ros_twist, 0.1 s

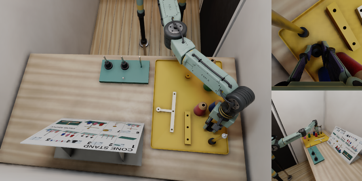R 952 81 41, 18 -19 -97, -72 -69 0, 27. Base. Camera 1083 -177 938, -37 -6 -93, 12 99 -11

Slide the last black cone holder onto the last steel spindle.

twist: {linear: {x: -0.005, y: -0.003, z: 0.045}, angular: {x: 0.00, y: 0.00, z: 0.00}}
gripper: {position: 0.001}
cmd_vel: {linear: {x: 0.000, y: 0.000}, angular: {z: 0.00}}
